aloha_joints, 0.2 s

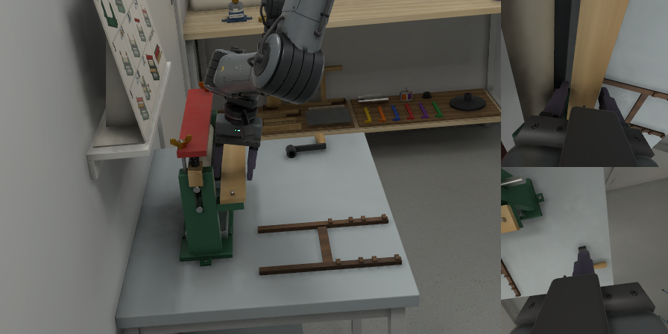R joints -2 69 -64 125 -23 -54 99, 189 -282 954, 17 0 -99, 1 -100 0, 0. L joints 22 29 -75 99 -48 -66 32, 287 79 901, 19 0 -98, -98 0 -19, 59. Torso joints 673. Base. Camera 195 1562 1648, 3 -89 -45, -100 1 -9
[0.385, 0.512, -1.314, 1.728, -0.835, -1.149, 0.553, 0.63, -0.027, 1.207, -1.112, 2.187, -0.399, -0.944, 1.732, 0.00, 0.673, 0.000, 0.000, 0.000]

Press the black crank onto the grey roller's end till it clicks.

[0.384, 0.514, -1.312, 1.729, -0.837, -1.149, 0.554, 0.71, -0.027, 1.207, -1.112, 2.187, -0.400, -0.944, 1.733, 0.00, 0.673, 0.000, 0.000, 0.000]
